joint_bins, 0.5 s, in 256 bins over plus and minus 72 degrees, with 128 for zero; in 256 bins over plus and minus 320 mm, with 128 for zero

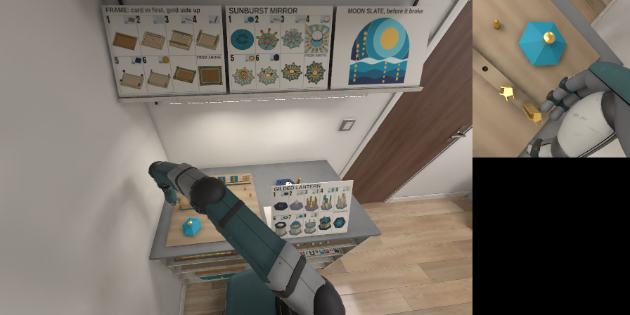R joints -51 64 54 61 -136, 515 499 984, 61 9 -78, -78 -8 -62, 36, tips 15 21 125, 24 72 125, 7 72 126. Torso joints 748. Base. Camera 23 174 1706, 74 1 -68, 1 -100 0

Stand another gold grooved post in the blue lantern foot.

128 135 127 123 128 95 128 128 128 128 128 128 128 128 128 128 128 128 128
